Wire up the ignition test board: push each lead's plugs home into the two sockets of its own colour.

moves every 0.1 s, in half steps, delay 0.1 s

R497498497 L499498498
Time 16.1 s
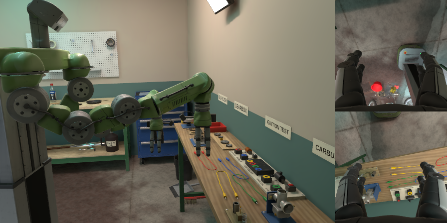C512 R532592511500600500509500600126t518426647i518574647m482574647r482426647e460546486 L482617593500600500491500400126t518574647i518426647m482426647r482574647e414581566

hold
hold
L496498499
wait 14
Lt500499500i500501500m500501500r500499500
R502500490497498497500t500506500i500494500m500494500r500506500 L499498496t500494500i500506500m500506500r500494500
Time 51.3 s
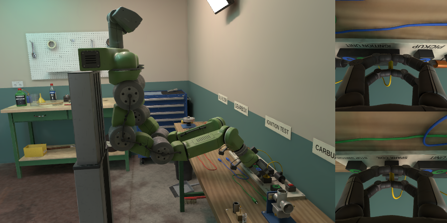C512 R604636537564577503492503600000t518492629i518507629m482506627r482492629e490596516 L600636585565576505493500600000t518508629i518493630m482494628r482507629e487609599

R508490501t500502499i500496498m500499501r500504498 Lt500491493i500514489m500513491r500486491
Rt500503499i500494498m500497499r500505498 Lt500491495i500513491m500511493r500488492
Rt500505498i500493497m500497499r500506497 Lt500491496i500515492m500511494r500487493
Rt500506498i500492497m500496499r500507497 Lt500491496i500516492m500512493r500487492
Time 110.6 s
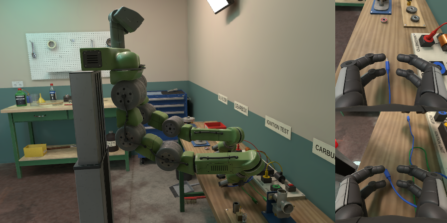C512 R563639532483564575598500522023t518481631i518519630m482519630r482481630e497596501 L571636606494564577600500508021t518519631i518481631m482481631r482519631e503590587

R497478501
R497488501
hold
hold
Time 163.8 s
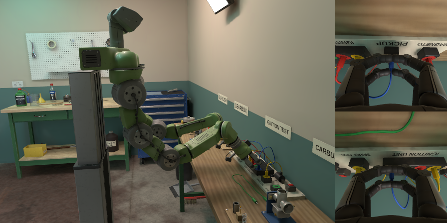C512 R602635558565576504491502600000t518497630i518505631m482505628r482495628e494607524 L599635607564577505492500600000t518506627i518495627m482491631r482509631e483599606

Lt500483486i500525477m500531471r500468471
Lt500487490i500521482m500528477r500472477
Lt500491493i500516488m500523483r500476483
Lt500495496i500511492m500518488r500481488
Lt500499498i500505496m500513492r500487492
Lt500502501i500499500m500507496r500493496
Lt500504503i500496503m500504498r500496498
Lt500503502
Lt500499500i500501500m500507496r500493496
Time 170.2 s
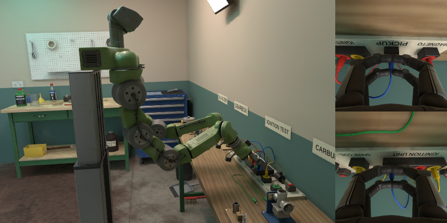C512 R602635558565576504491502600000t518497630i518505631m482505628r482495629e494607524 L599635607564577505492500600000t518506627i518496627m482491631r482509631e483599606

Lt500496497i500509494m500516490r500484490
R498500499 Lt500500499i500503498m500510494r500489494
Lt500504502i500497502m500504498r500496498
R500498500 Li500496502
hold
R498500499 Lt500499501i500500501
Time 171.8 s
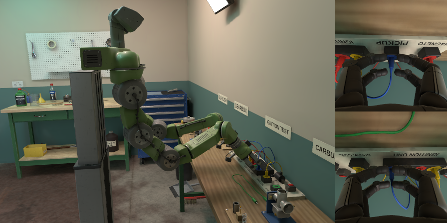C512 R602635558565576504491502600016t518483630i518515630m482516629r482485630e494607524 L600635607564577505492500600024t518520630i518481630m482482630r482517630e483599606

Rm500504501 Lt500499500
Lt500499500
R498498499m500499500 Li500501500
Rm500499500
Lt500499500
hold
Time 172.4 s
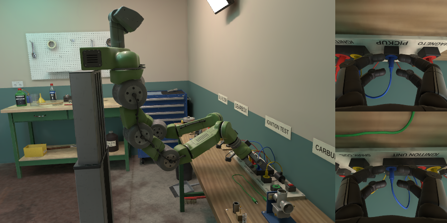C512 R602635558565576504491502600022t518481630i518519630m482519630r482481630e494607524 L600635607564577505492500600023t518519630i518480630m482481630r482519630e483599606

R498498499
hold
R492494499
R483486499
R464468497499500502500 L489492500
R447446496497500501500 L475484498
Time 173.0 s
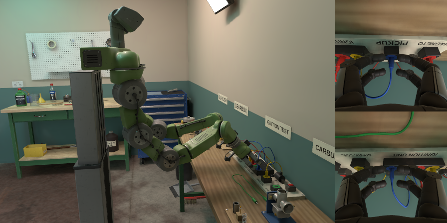C512 R601634558565576504491502600022t518481630i518519630m482519630r482481630e492608524 L600635607564577505492500600022t518519630i518481630m482481630r482519630e483599606

R439424488489492504500 L458466497
R444406477478482505500 L443444494497498501500
R458414451470476509500 L440422487489490504500
R474440416465476511500 L446406478478480510500
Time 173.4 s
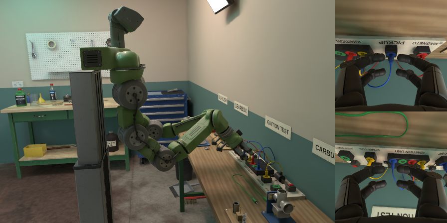C512 R588617554563578501483512598022t518481630i518519630m482519630r482481630e489606523 L590627606564577505491502600022t518519630i518481630m482481630r482519630e475598606

R490466390465476511500 L461412454470472513500
R498484381465474511500 L475436419465470515500
R502496378464476512500 L484458394464472517500
R502500378463476514500 L490474384464472517500
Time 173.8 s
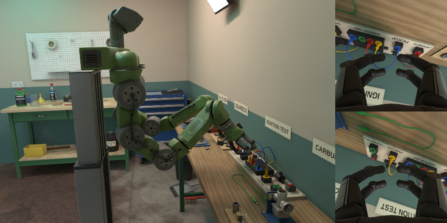C512 R586611531558581492463534586022t518481630i518519630m482519630r482481630e491604517 L582611593556583499471522593022t518519630i518481630m482481630r482519630e478590603

R501500380462476516500 L494486381464472517500
R502498383462478516500 L496492382463474519500
R502498383464478517500 L498492381461476520500
R502498383463476519500 L499492384462476522500
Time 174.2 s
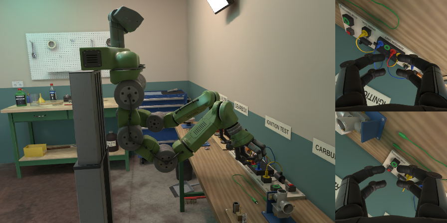C512 R587611505550584480444550567022t518481630i518519630m482519630r482481630e494603511 L581608567547587487449539577022t518519630i518481630m482481630r482519630e485583596

R503498381462476520500e529500474 L498490385461476524500e524476480
R505498382462476522500e520500485 L498490387461476524500e538472469
R505496386462476522500 L499492390462476527500
R504494388463476523500 L500490393462476527500
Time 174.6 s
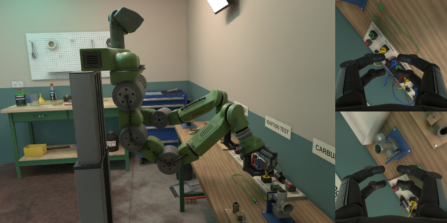C512 R588611479542584465426554540022t518481630i518519630m482519630r482481630e499602505 L581607542535589470429546553022t518519630i518481630m482481630r482519630e493576589

R503498400470478519500 L501494395462476527500
R502498418476482514500 L502492398464476528500
R501498439485490509500 L501502404465476530500
R499496458492496503500 L500516410465476530500
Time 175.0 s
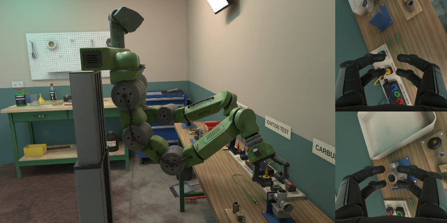C512 R589611458537582455415549518022t518481630i518519630m482519630r482481630e502601500 L581606519524585452412540527022t518519630i518481630m482481630r482519630e500571582

R499498478496498500500 L501536424465476530500
Re506506496 L503556440465476530500e514506493
L504572460466476531500
L506582481469476530500
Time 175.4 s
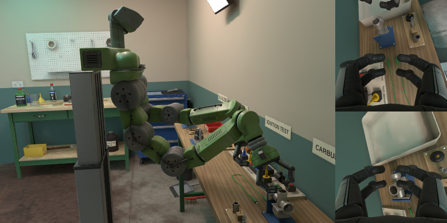C512 R589611453537581454414548516022t518481630i518519630m482519630r482481630e503601499 L581613504515577438403524506022t518519630i518481630m482481630r482519630e504571580

L507580494473478525500
L504574502478482521500
L502556505485488513500
L499542506493492506500
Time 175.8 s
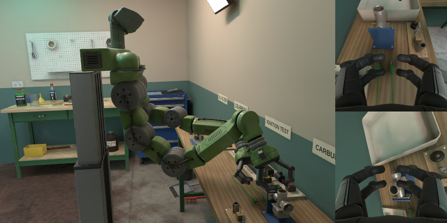C512 R589611454537581454414548516022t518481630i518519630m482519630r482481630e503602499 L582631500511566425401501487022t518519630i518481630m482481630r482519630e507578581

L498524504
hold
L498500504
hold
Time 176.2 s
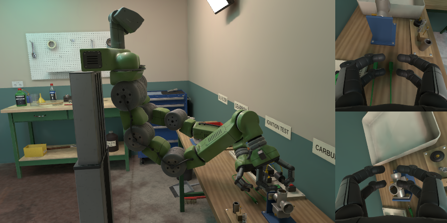C512 R589611454537581454414548516022t518481630i518519630m482519630r482481630e503602499 L583635500512565425401500485022t518519630i518481630m482481630r482519630e507579581

hold
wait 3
R497496503 L497496503
hold
L497496503
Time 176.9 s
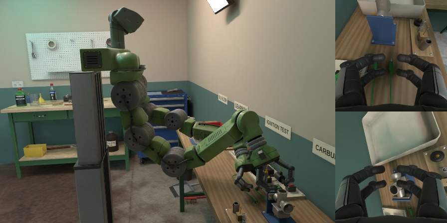C512 R589611454537581454414548516022t518481630i518519630m482519630r482481630e503602499 L583635500512565425401500485022t518519630i518481630m482481630r482519630e507579581

hold
hold
L497502503t500497500i500503500m500503500r500497500
L497506501t500495500i500505500m500505500r500495500
L496514500t500498499i500503499m500504499r500496499
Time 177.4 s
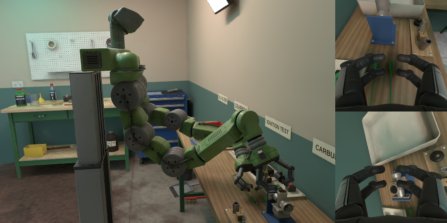C512 R589611454537581454414548516022t518481630i518519630m482519630r482481630e503602499 L582636501512565425401500485020t518518630i518482630m482482630r482518630e507579581

L496520500t500490494i500516491m500516491r500484491
L495526502498502499500t500500499i500503499m500503499r500497499
L497524503t500492496i500513493m500513493r500487493
L497522503t500504504i500494505m500493505r500507505
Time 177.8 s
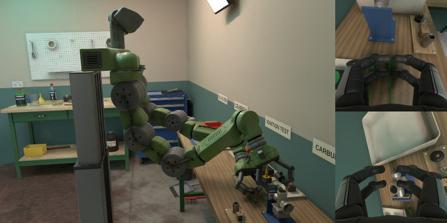C512 R589611454537581454414548516022t518481630i518519630m482519630r482481630e503602499 L582641500511564424401500486004t518512628i518492626m482492627r482508627e508581581

L497518503t500503503i500494504
L497512503
L497506501
L497502501
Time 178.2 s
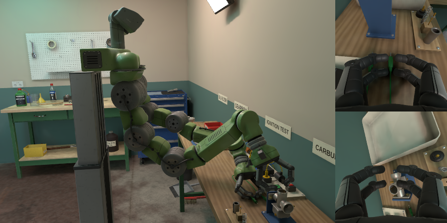C512 R589611454537581454414548516022t518481630i518519630m482519630r482481630e503602499 L582644500511564424401500486012t518514630i518486630m482486630r482514630e508582580

hold
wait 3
Lt500494500i500505500m500504500r500496500
hold
Lt500494500i500505500m500505500r500495500
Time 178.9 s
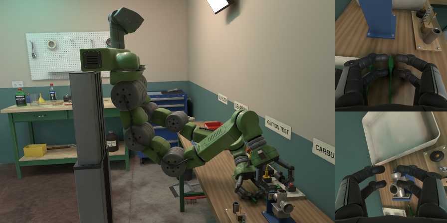C512 R589611454537581454414548516022t518481630i518519630m482519630r482481630e503602499 L582644500511564424401500486008t518512631i518488630m482488630r482512630e508582580

Lt500496500i500505500m500505500r500496500
Lt500497500i500505500m500504500r500496500
Lt500497500i500505500m500499500r500500501
Lt500496500i500505500m500499500
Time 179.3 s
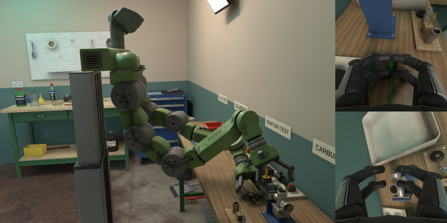C512 R589611454537581454414548516022t518481630i518519630m482519630r482481630e503602499 L582644500511564424401500486000t518507631i518493631m482491631r482509631e508582580

Lt500495500i500506500
Lt500495499i500506499r500501500
Lt500496497i500506496m500504498r500496498
Lt500488490i500519485m500517490r500483490
Lt500479481i500530471m500528478r500472478
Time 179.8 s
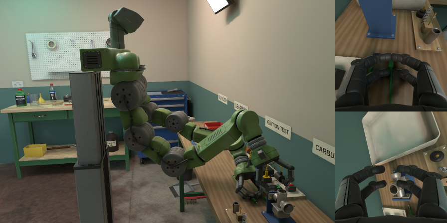C512 R589611454537581454414548516022t518481630i518519630m482519630r482481630e503602499 L582644500511564424401500486000t518505632i518494633m482491630r482509630e508582580

Lt500474475i500536460m500535466r500465466
Lt500475475m500535465r500465465
hold
Lt500476476i500536462
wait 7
R497498512 L497486503e497506503
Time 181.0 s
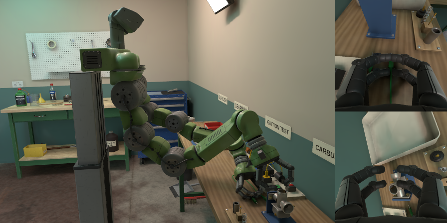C512 R589611454537581454414548516022t518481630i518519630m482519630r482481630e503602499 L582644500511564424401500486000t518504631i518495631m482491630r482509630e508582580

R497496521 L497466503e491508505
R494494532 L497434507e487500510
R493494545499500502500 L491416520
R493492560494496504500 L483414549498498499500
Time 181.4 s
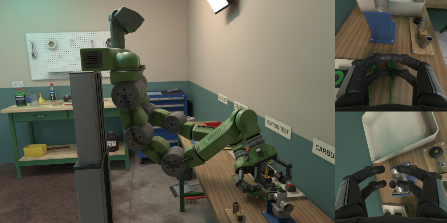C512 R589610460537581454414548516022t518481630i518519630m482519630r482481630e502602501 L582633502512564424401501485000t518504631i518495631m482491631r482509631e505582583

R492490573490492509500 L475426576
R494488583487490510500 L470448601499498502500
R495490585486490511500 L467470612
R496490583485488513500 L467490614497500501500
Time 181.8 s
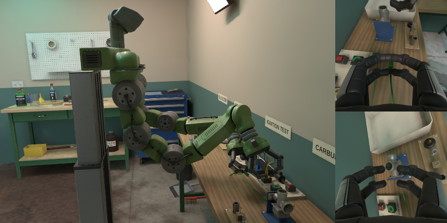C512 R587608477534579449410543506022t518481630i518519630m482519630r482481630e502602509 L576621522513564424401500483000t518504631i518495631m482491631r482509631e494585594

R496490583485488513500 L466498616
R494490583484488512500 L464504615499500502500
R493490584484488512500 L464506615500498500500
R495492585485488515500e514494543 L463506617
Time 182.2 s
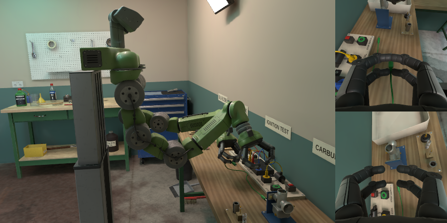C512 R586606494532575442406534492022t518481630i518519630m482519630r482481630e502600518 L569621546515563424402500482000t518504631i518495631m482491631r482509631e483588604

R496496583485488515500 L465506618499500502500
R495508581485488515500 L466506616499500502500
R495522579485488515500 L466506616499498502500
R496542568485488515500 L466506616
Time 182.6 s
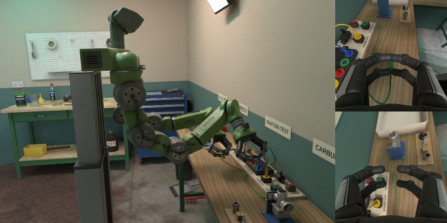C512 R586608512529571436404522480022t518481630i518519630m482519630r482481630e504599527 L562622571516562423402500480000t518504631i518495631m482491631r482509631e475588610

R496558553485488515500e497504516 L466504616500500500500e487502525
R499570537486488516500e492512514 L464504615500500500500
R499572522486488516500e491516509 L465506613
R500568509488488512500 L466506612499498502500
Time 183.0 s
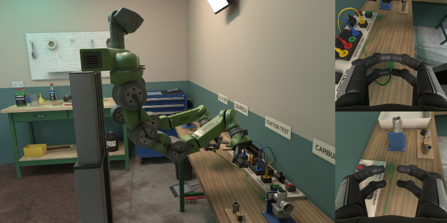C512 R586622521527567430405507470022t518481630i518519630m482519630r482481630e503601531 L555623596516562423402500479000t518504631i518495631m482491631r482509631e473588616

R501560503490490509500 L467504608
R498550499493494506500 L469504594
R498538499496496505500 L477502577500500500500
R498526499499498502500 L483502554
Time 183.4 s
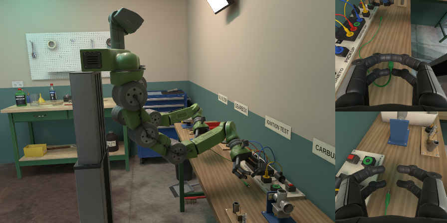C512 R586633521527564428406500465022t518481630i518519630m482519630r482481631e501603531 L549624617517561423402500478000t518504631i518495631m482491631r482509631e474585622

R498518499 L487502534
L493500516
hold
hold
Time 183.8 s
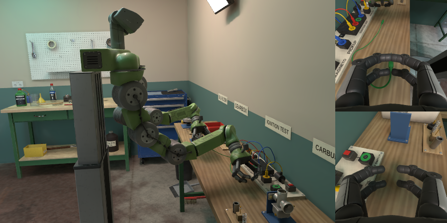C512 R586636521527564428406500465022t518481630i518519630m482519630r482481630e501603531 L547625622517561423402500478000t518504631i518495631m482491631r482509631e474584624

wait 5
R499500497
R498500495 L498498495
R498500495
L500500496
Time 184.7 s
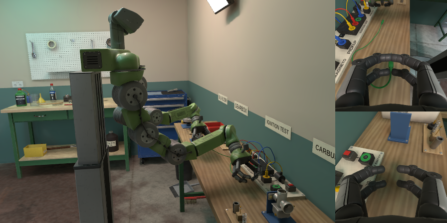C512 R586636521527564428406500465022t518481630i518519630m482519630r482481630e501604530 L547625621517562423402500478000t518504631i518495631m482491631r482509631e474584624

L499500497
hold
R498498499
R496498509
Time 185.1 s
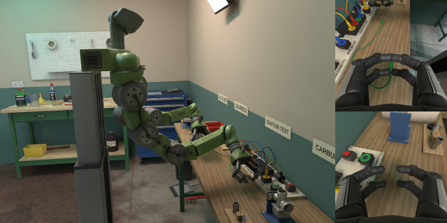C512 R586636521527564428406500465022t518481630i518519630m482519630r482481631e501604530 L548625621517562423402500478000t518504631i518495631m482491631r482509631e474584624

R491498525
R485498548500502500500
R482498569500504500500
R478500584500508500500
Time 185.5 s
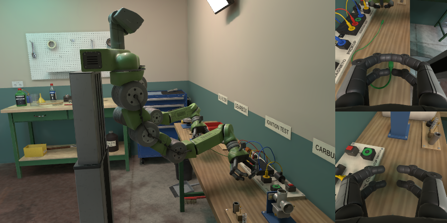C512 R583636531526564427406500466022t518481630i518519630m482519630r482481631e502601535 L548625621517562423402500478000t518504631i518495631m482491631r482509631e474584624

R476500588502510501500
R478498578502510501500
R481498562
R486498542502504501500
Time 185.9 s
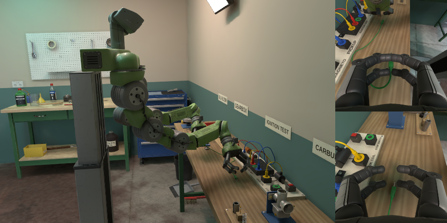C512 R579636548521564426404500472022t518481630i518519630m482519630r482481630e506594545 L548625621517562423402500478000t518504631i518495631m482491631r482509631e474584624

R490498526
R495498511
R497500501
hold
